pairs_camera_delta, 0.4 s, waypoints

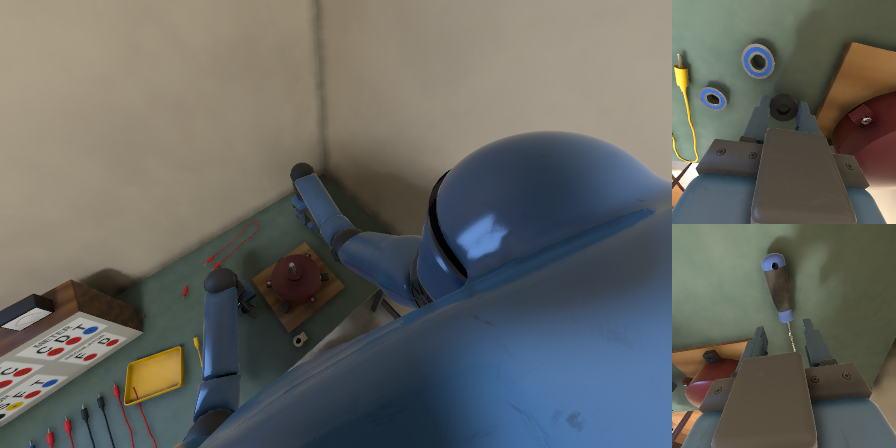R -107 -32 986, 0 56 83, 77 -53 36, 52. L -295 274 832, 0 56 83, 76 -53 36, 39. Base. Camera 879, 0 -56 -83

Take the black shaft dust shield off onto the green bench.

R: position x=+1 y=+5 z=+6 | L: position x=+0 y=+2 z=+3 rotation rx=-0.3 ry=-0.4 rz=-0.3 grip=-4 | base forward=+0 left=+0 turn_left=+0.0
